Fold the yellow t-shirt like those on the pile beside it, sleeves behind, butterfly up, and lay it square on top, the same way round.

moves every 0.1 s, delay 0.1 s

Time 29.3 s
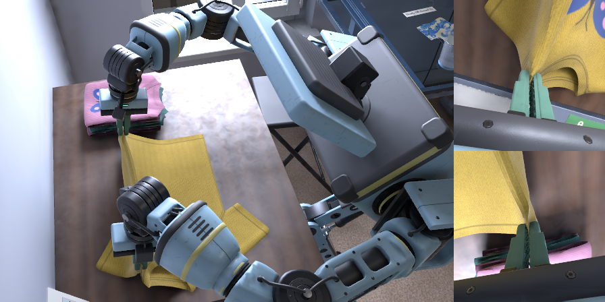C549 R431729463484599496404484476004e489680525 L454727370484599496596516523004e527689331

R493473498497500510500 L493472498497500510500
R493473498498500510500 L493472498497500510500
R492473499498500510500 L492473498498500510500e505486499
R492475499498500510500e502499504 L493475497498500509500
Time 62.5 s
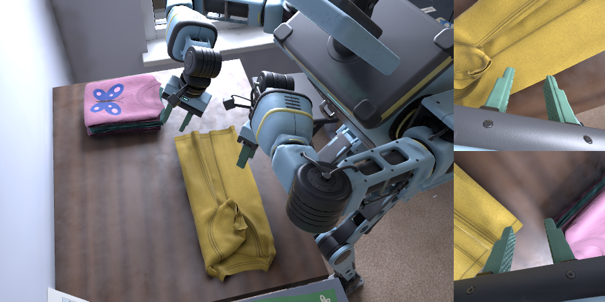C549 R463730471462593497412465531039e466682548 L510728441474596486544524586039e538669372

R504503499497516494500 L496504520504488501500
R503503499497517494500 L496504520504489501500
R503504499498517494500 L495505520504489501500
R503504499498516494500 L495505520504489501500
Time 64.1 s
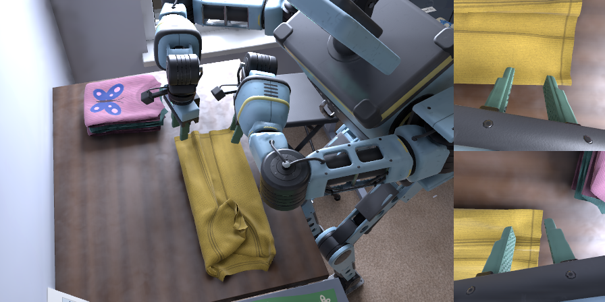C549 R467735469490599503452492587039e465687544 L504734467475596492494507600039e527688395

R502503499498512496500 L496503515503492501500e497498512
R503503498498514495500 L496504517503490501500e497496514
R503502498498513495500 L496503516503491501500e498500513
R502502498498510496500 L497503513503493501500e498502511
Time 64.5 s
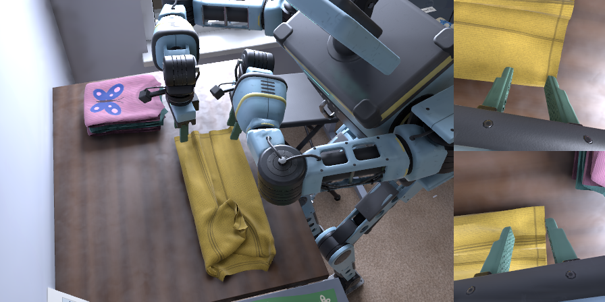C549 R468736469495600502465496594042e466688544 L503735472475597493484503599042e526690399

R501502499498507497500 L498503509502495500500
R500501500499504498500 L499501505501497500500
R500499500
hold
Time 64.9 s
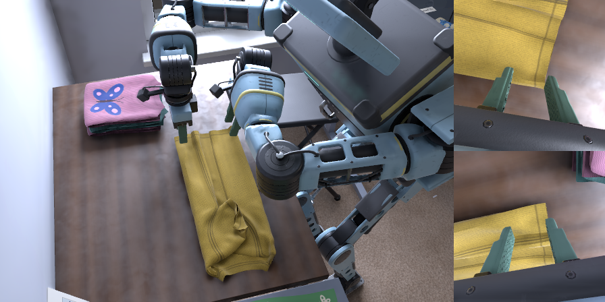C549 R469736468500600500476500597042e466689545 L502736477475597493476500597042e526691403

hold
R500503500 L500502500
R500505500 L501504500
R500508500 L501506500
R499511500 L501507501
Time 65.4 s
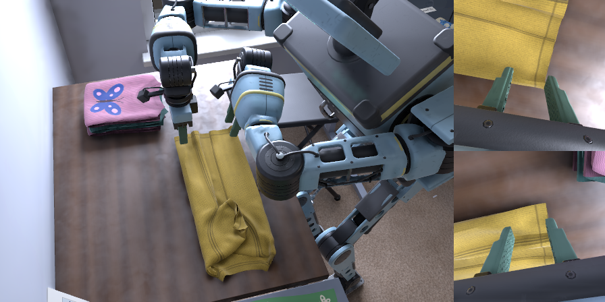C549 R469737468500600500476500597042e466690545 L502737477475597493476500597042e526692403

R499513501 L501510501
R500514501 L500512501501501500500
R500513500 L500512500
R500512500 L500511500
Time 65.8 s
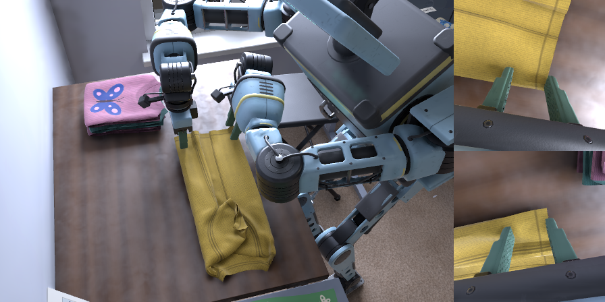C549 R469743469500600500476500597042e466692546 L502741477475597494476500597042e526694403

R500509500500500501497 L500509500500500500497
R499506500 L500506500500500500509
R500504500500500500500 L500504499
hold
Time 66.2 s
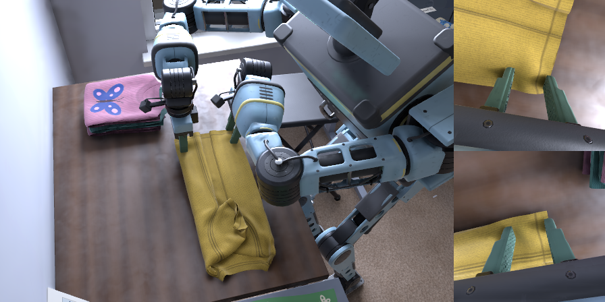C549 R468746468499600500476500597040e466694546 L502745477475597495477499597039e526696403

hold
hold
R500503500500500500503
hold
hold
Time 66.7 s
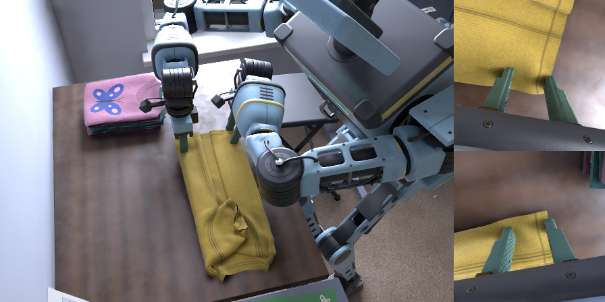C549 R469746468499600500476500597042e466694546 L502745477475597495477499597041e526696403

R500503500500500499497
hold
hold
R500503500500500500496 L500502500499500500494
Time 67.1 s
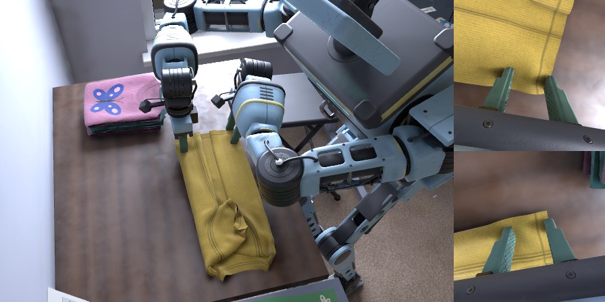C549 R469746468500600500476500597040e466694545 L502745477475597495477499597041e526696403

L500502499
R500503500500500500497
hold
R500503500500500500497 L500503499500500500495
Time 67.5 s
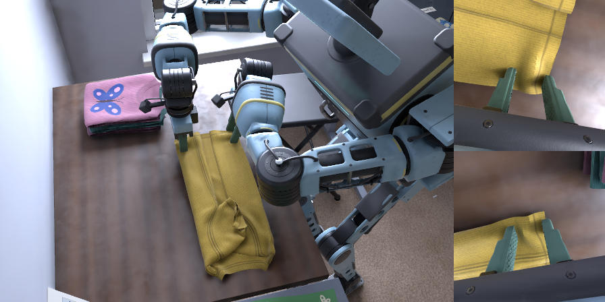C549 R469746468500600500476500597034e466694545 L502745477474597494477499597035e526696403

hold
R500503500500500500497
hold
R500503500500500499497 L500502499500499499495
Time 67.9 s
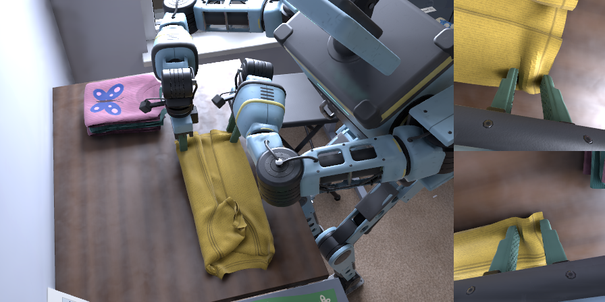C549 R469746468499600500476500597029e466694545 L502745477474596495477499597031e526696403

hold
R501503499500500500497 L499503498499500500497
hold
L500502499
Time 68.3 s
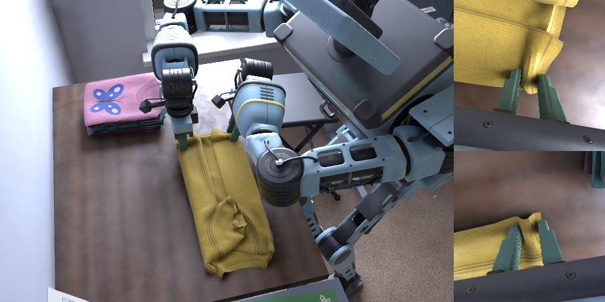C549 R469746468499600500476500597024e466694545 L502745477474596494477499597023e526696403

R500503500500500500497 L500502499500500499497
hold
hold
R500503500500500499494 L500503499499500500495
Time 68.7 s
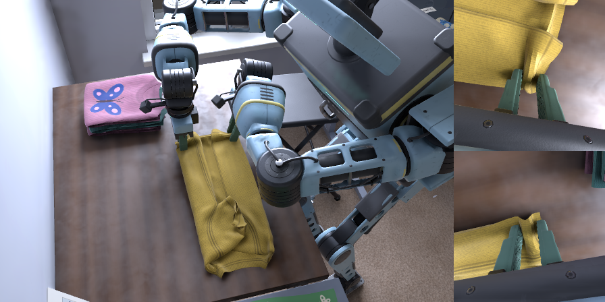C549 R469746468499600500476500597021e466694545 L502745477475597495477499597021e526696402

hold
L500502498500500500497
R500503500500500500494 L499502498500500500494
R500503499
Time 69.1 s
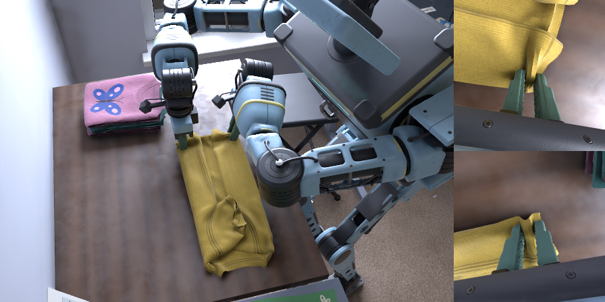C549 R469746468500600500476500597012e466694545 L503745476474597495477499597011e526696402

hold
L500503499
R500503500500500500496 L500503499500499500497
L500502499500499500504
L499503499499500499500
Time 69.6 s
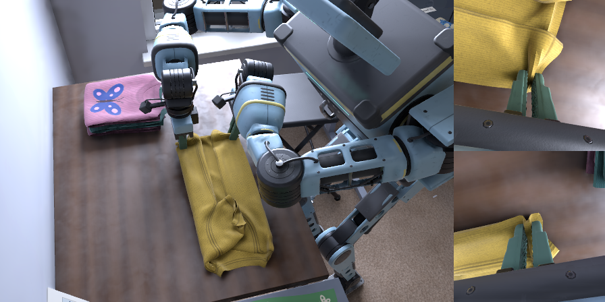C549 R469746468499600500476500597009e466694545 L503745476474596495476499597008e526696402

R500503500 L499503499
L500502499500500500490
hold
hold
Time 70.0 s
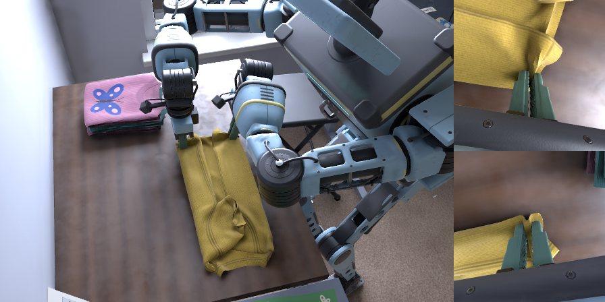C549 R469746468499600500476500597009e466694545 L503745476474597494476499597005e526696402

hold
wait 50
R500498499 L500498498
R501493498 L500492497
R501485496 L500484495499500499500e499488497
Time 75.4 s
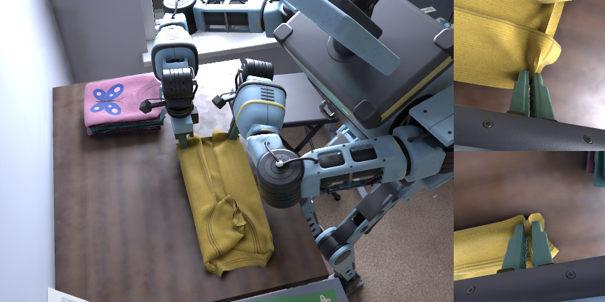C549 R469745467500600500476500597009e466694545 L503744476474597495476499597004e527696402

R501477494 L501477494e499484495
R502472491500500499500 L502473492e499473493
R503471489 L502471489499499500500e500470489
R504471487 L503470486e502471486
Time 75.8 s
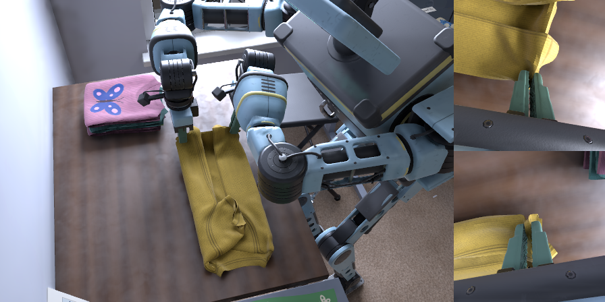C549 R469737465500600500476500597008e465690542 L503736473475597494477500597004e526689399

R504471484 L504472483e504468484
R504472481 L504472481e506472480
R505474479 L505473480
R506475478e499475477 L506475478e508482478
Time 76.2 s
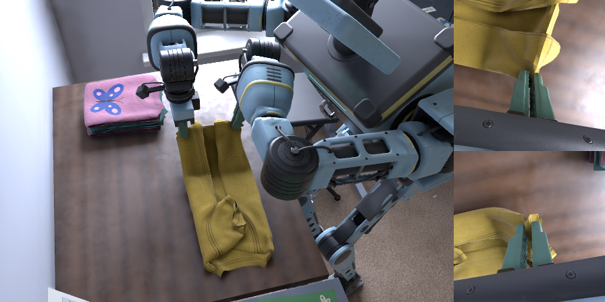C549 R471723457500600500476500597008e464684533 L505721465475597493476501597004e528676393

R506477477e500473477 L506478477e511475478
R506477476e501479475 L506477476500500500500e512478477
R507479475e503479475 L506478475e513486476
R507481473e505477475 L506481473e514489475
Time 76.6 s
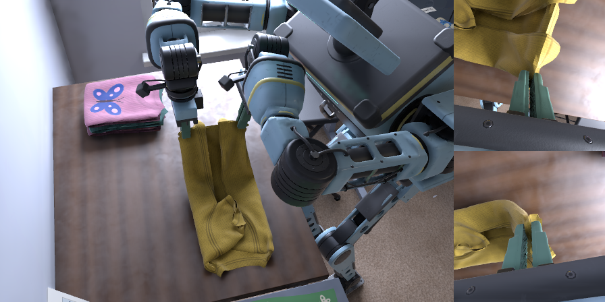C549 R474713447500600500476500597008e464674523 L508711455475597493476500597004e532667383

R507483472e506481472 L507484472e515492474
R507487471 L508487471e517492474
R507490470 L507490470e521486473
R508492469 L507492469e523487473
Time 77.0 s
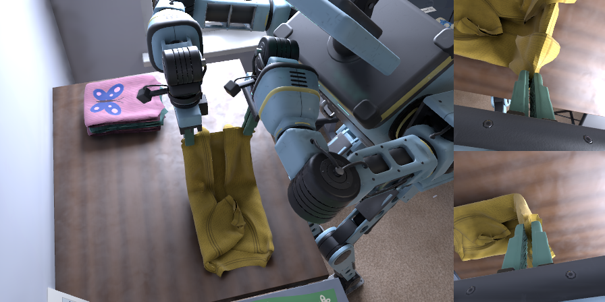C549 R477706436500600500476500597008e466666511 L510705444475597493476500597004e539663372

R508494468 L509494468
R508498468499500500500 L509497468
R507500468 L508500468
R507504468498500499500 L507505468
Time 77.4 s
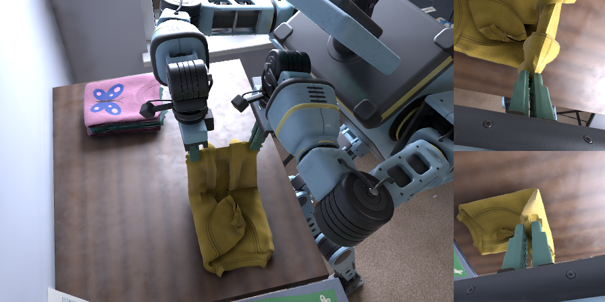C549 R480704422500600500476500597008e470664497 L514702430475597493476500597004e549661360

R508508468497500499500 L508508468
R508511469497500499500 L508511469
R507513470497500500500 L507513470
R507515472496500500500 L507516472
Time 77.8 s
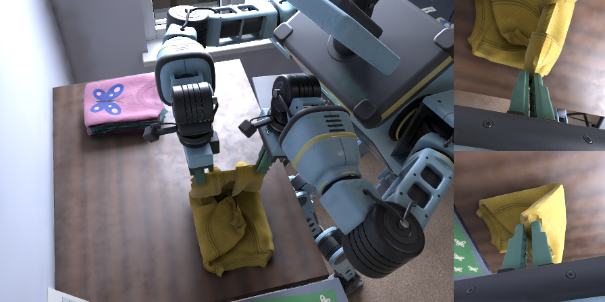C549 R484707408502600497476503597008e475666485 L517705416475597494476500597004e560666349

R507517473496500499500 L507518473
R506520474496500499500 L507520474499500500500
R506523475496500499500 L507522476e525512486
R505524477496500499500 L506524478
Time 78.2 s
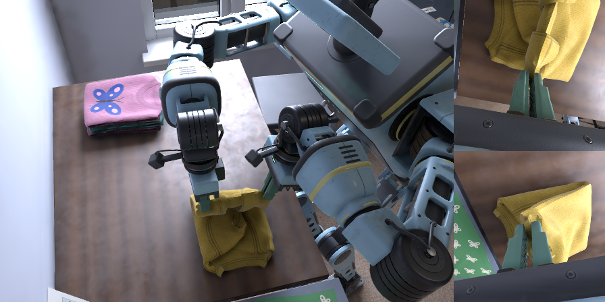C549 R487715395503600491476510597008e479670477 L521714403475597493476501597004e571673341

R505524480496500499500 L505524479
R504523483496500499500 L504523482
R503521486497500500500 L504521486
R502517490497500500500 L503516490
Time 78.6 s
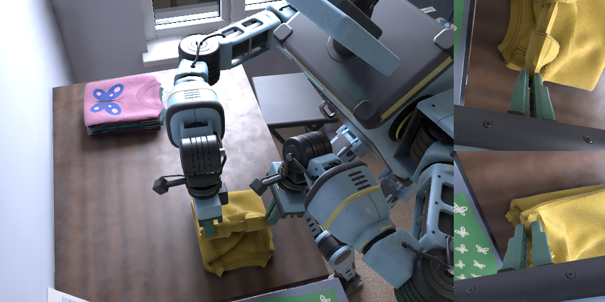C549 R489726386504599486476515596008e483677472 L523725394475597493476501597004e581679336

R501512493 L502512493
R500506497
hold
L500500500
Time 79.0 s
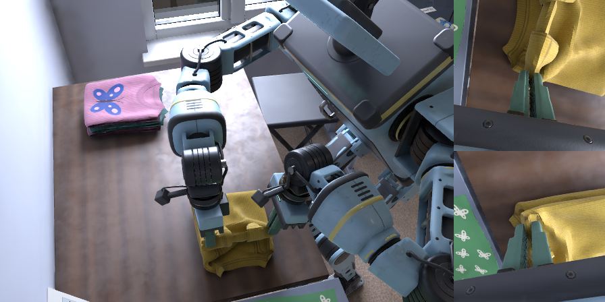C549 R489730384504599484476517596008e484680470 L523729392475597493476501597004e585682335

L500500500
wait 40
R501503499 L500502499
R501505497 L500505498
R501508496 L501509496
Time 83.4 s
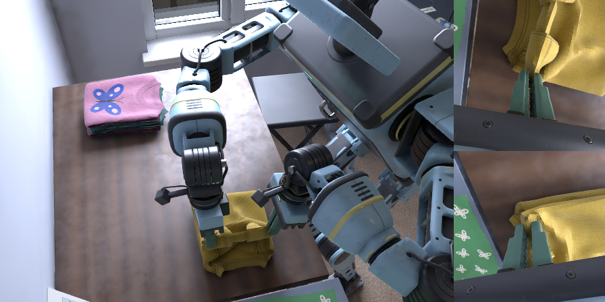C549 R490730384504599483476517596008e484680470 L523729392475597493476501597004e585683335

R501511495499501500500 L502512495501500500500
R501514494 L502514495
R501515494 L501515495
R501514494 L501514495
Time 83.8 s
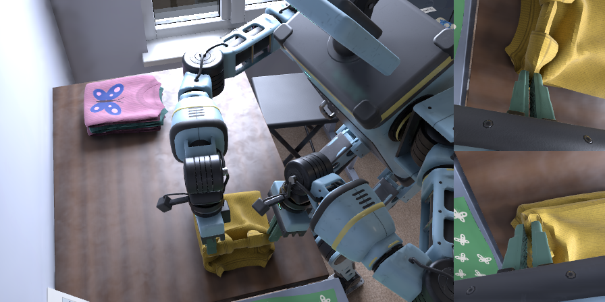C549 R490734382504598483477518596008e485683468 L524733390475597494476500597004e588685334

R501512495 L501512496
R501510497 L501510498
R500507498 L500507498
R500503499
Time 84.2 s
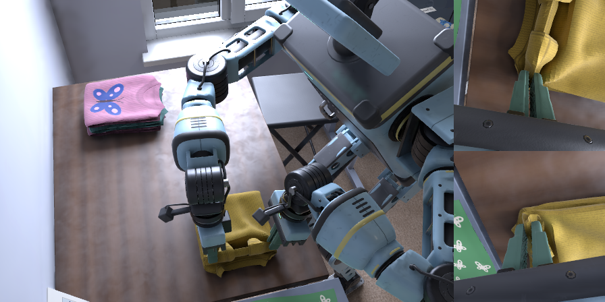C549 R491741380504598483477518596008e487686466 L524740388475597494476500597004e590688334

hold
L501500500
hold
hold
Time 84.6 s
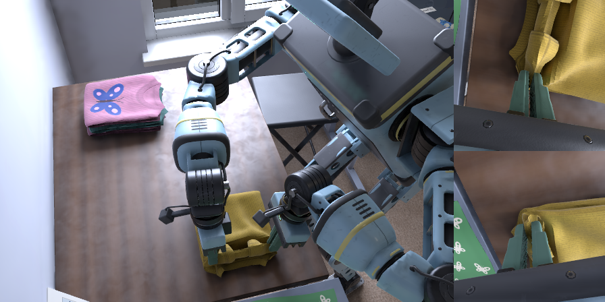C549 R491741379504598483477518596008e487686466 L524740388475597494476500597004e590689334

R501500497498500499511 L500500498500500499515
R501499494497500499524 L501499495500500499528e504495499
R501498493496500499500 L501498494500500500500
R502497492495500499509 L502498494500500501509
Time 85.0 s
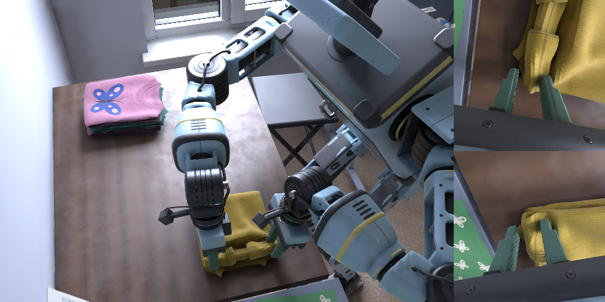C549 R491741378505598480477521595032e488686466 L524740387476597494476500597032e591688333

R502498494495500499500 L501497495
R501495495496500499500 L501495496500500500500
R501491496498500499500 L500491497
R501487497 L501487497
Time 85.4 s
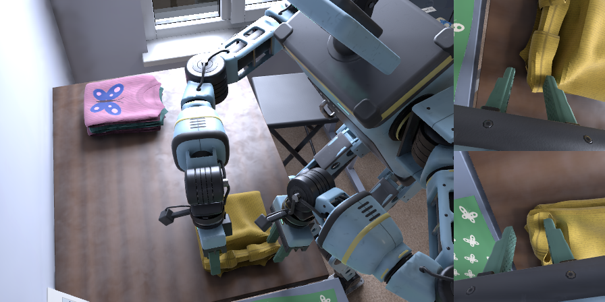C549 R492739375507596474477527594038e487686467 L525738385475597494476500597038e593687333

R501482498 L501482498
R500477500 L500477500
R499474503 L498475503
R499476505 L499477505
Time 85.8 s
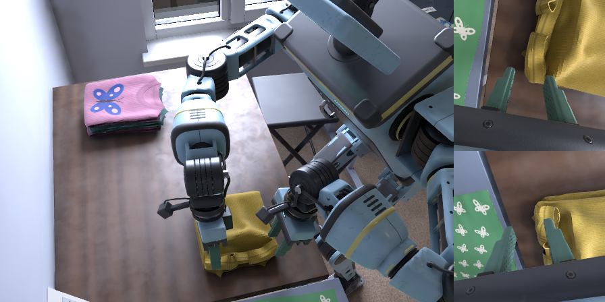C549 R492731375507596473477528593038e487682466 L525730384475597494476500597038e594683333

R499486504 L499486504
hold
R500500500
hold
L500500500
